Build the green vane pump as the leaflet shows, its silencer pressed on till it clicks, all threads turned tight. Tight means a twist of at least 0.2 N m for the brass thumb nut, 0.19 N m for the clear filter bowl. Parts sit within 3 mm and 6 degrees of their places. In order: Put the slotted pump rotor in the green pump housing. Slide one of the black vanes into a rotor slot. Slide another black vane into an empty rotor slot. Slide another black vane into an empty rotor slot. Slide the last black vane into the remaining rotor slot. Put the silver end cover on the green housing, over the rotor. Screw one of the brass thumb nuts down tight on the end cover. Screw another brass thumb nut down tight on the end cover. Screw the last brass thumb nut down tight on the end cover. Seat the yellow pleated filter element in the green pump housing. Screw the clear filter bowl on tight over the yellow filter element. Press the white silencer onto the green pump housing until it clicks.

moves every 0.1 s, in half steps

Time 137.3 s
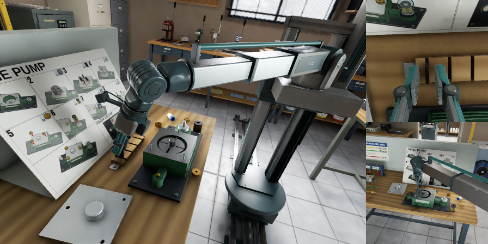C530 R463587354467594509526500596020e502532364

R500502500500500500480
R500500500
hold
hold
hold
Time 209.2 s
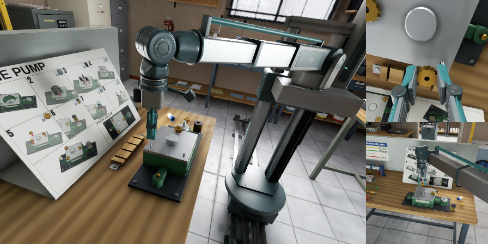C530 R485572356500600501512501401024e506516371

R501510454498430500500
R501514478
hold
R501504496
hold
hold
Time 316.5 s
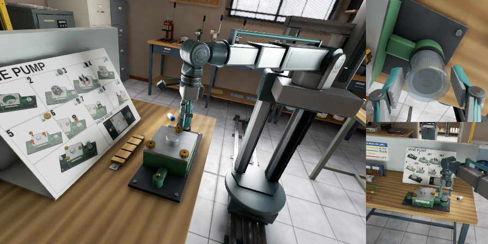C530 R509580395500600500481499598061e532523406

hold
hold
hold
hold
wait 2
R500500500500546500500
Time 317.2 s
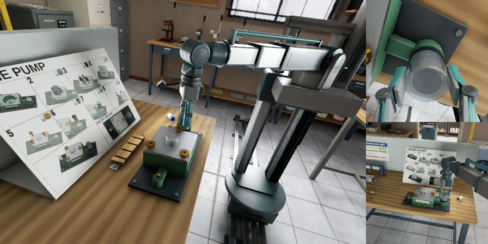C530 R509580395500600500481499598051e532523406

R500500500500592500500
R500500500500632500500
R500500500500648500500
R500500500500652502500
R500500500500654502500
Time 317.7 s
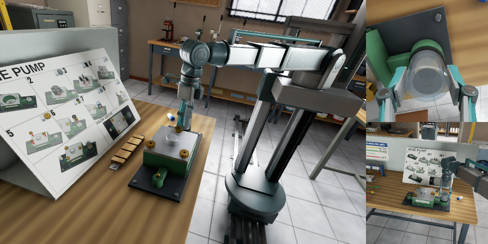C530 R509580395500600500553500585051e531523406

R500500498500654502500
R500500498500652502500
R500500498500636502500
R500500500500616502500
R500500500500600502500
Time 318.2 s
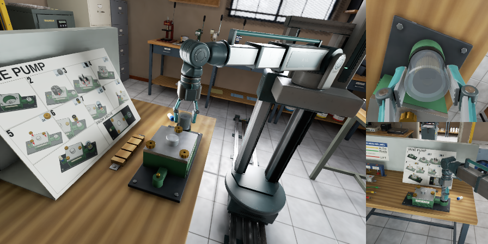C530 R509580395500600501600500507051e531523406

R500500500500588502500
R500500500500564502500
hold
hold
hold
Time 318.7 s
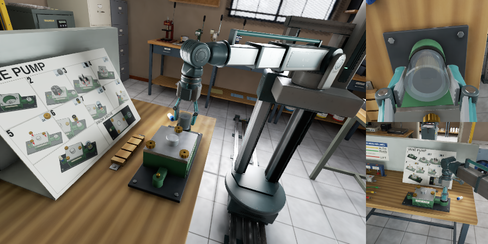C530 R509580395499600501595501469051e532523406

hold
hold
R500500500500502500513
hold
hold
hold
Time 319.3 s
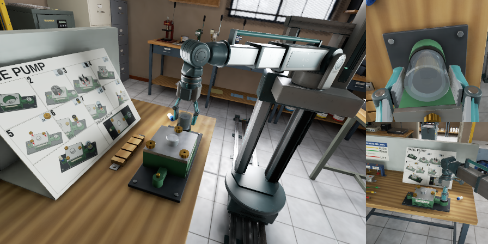C530 R509580395499600501595501468056e532523406

R500500500500502500500
hold
R500496500
R500474500
R499450504498498500500
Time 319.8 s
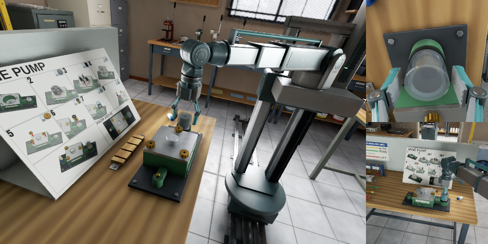C530 R509579395499600501594501467064e532523406

R493440523490484497500
R483450548483468493500
R468478582473454492500
R456506611467444491472
R449526628462438495500
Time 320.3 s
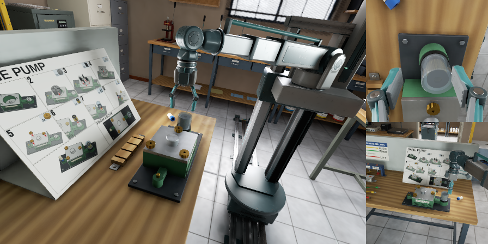C530 R506572404504599489599494487064e526517420

R448538632460436496500
R454552619458438500500
R461568599459440502500
R474576569463450505500
R484576540471460506500
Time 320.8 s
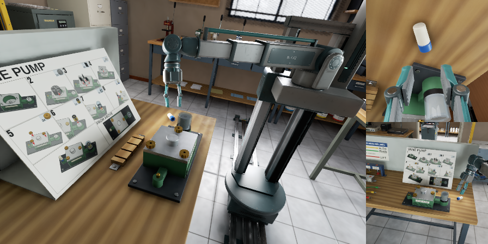C530 R497582426514593467596495528036e513529449

R493554517481474505500
hold
hold
hold
hold
hold
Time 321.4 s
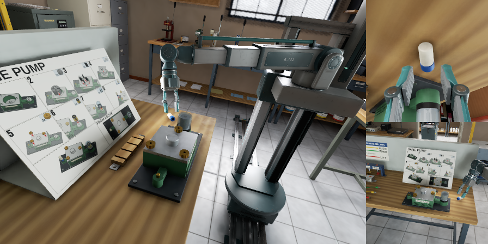C530 R496589428516591461592500539036e511536454

R497516506500496500500
R495530509500492500500
R495542509
R495540507
R497530504
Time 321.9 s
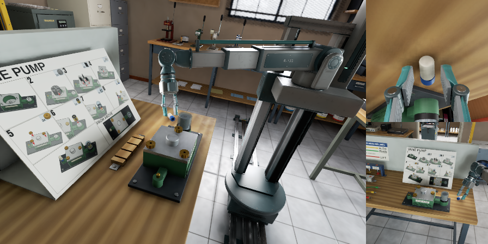C530 R495595429518591461591500542036e510540455

hold
hold
R500502500500500500464
hold
hold
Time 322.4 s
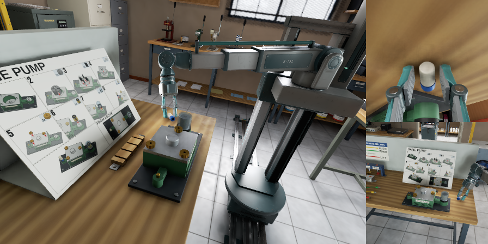C530 R495596430518591461591500542033e510542455

hold
hold
hold
hold
hold
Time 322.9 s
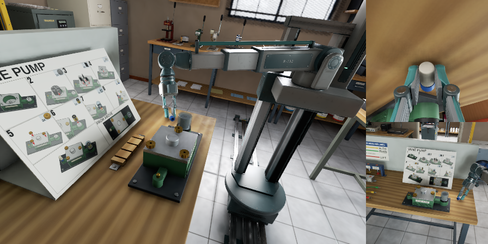C530 R495596430518591461591500542019e510542455

R501478492501498504500
R501456480504498511500
R499430449512492526500
R500416419518488541500
R499408393525484552500
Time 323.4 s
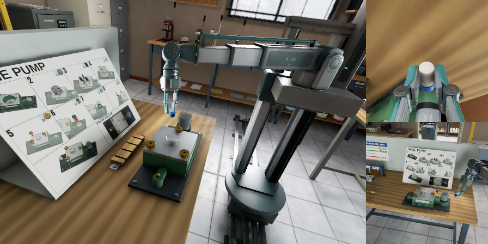C530 R495586422507594468588510547019e514533448

R499406379530482557500
R499412370534480559500
R498420364536478560500
R499432356540478560500
R500442350542478559500
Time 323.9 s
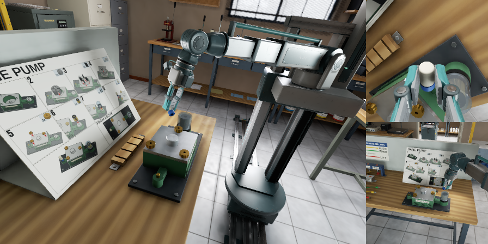C530 R495570397472595489573529562019e532518417

R500448346544480557500
R500452344547482553500
R498456344551482552500
R500464346553484552500
R500484348555484550500
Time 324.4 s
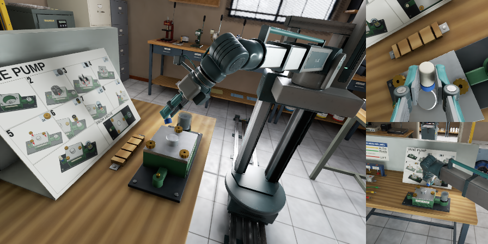C530 R495562367440579513553528580019e547517380

R502510351558486549500
R500542359558490545500
R501568367558492543500
R501576383557496539500
R503574399550496533500
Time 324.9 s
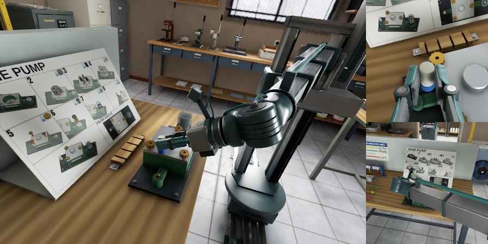C530 R495571341420549533543509590019e556538345

R502564428537498524500
R501552454
R501536478511500506500
hold
R500508498
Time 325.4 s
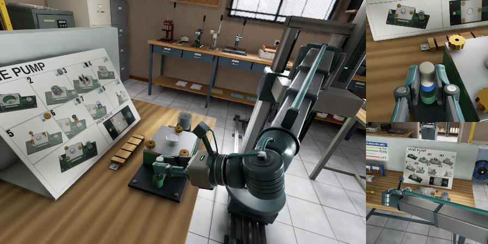C530 R496579333416538539542500591019e558554332

hold
hold
R498506500
R498512500
R498518500
R500520500
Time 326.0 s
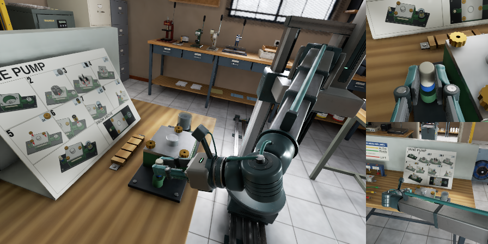C530 R496581333416538539542500591019e558555331

R500520500
R500520500
R500516500
hold
hold
R500512500498500498500
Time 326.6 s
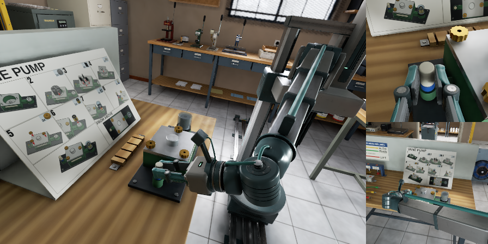C530 R496584333416537539542500591019e558558331

R500518500497500495500
hold
R500518500497500493500
hold
hold
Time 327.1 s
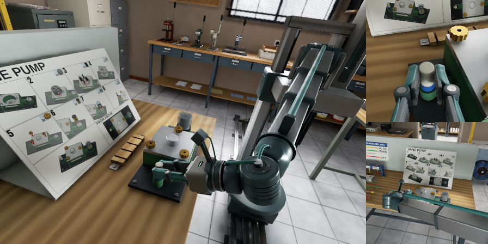C530 R496584333416538538542501591019e558558331

hold
R500522498
R500524498499500494500
R500526498
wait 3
R500516500
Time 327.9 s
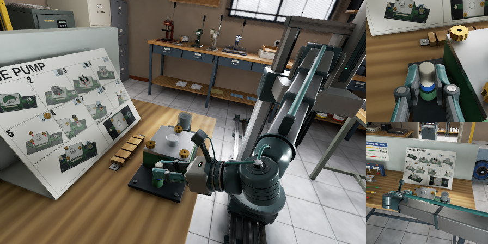C530 R496584333416538538541500591019e558559331

R500510498499500496500
R500502498500500498500
R500496498500500500500
R500494498
hold
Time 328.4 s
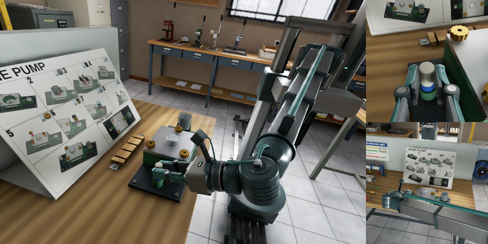C530 R496584333416538538542500591019e558558332

hold
R500496498
R500498498500500502512
hold
R500500498
hold
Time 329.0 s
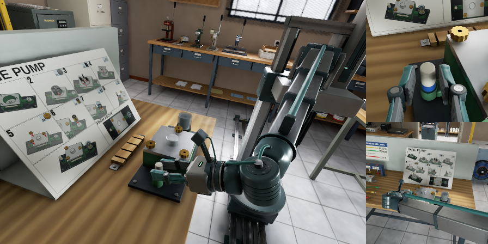C530 R496584333416537538542500591031e558558331

R502498500
R514476498
R529450498499498494500
R534438503494486475500
R533436511489474452500
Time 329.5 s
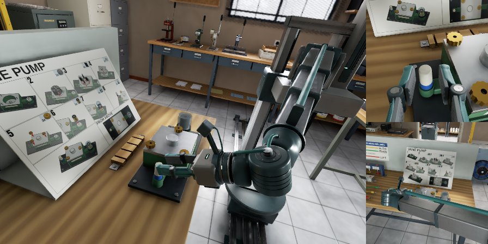C530 R499577333417543536539499592031e560552332

R531438521483462437500
R530436527478456430540
R530434529476454430540
R532432529474450430540
R532432529474448431540
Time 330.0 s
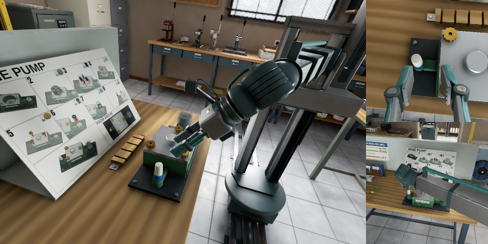C530 R505565339440580506511501599042e557523352

R532432529471448435540
R531436525472450441540
R527444522473456450535
R518460515481468465500
R511478508
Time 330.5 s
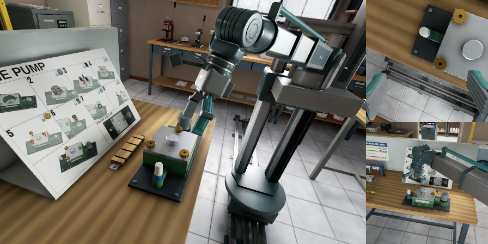C530 R510554343472594479484518597096e545505371

hold
hold
hold
hold
hold
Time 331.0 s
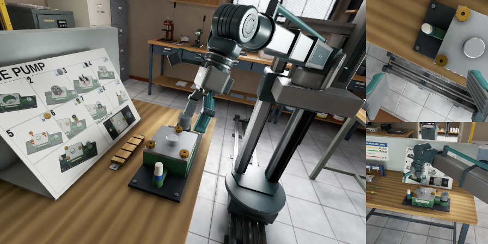C530 R510554343475594477483519597096e543504373

hold
hold
hold
hold
hold
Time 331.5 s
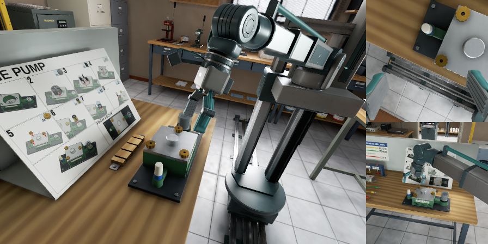C530 R510554343475594477483519597096e543504372

done
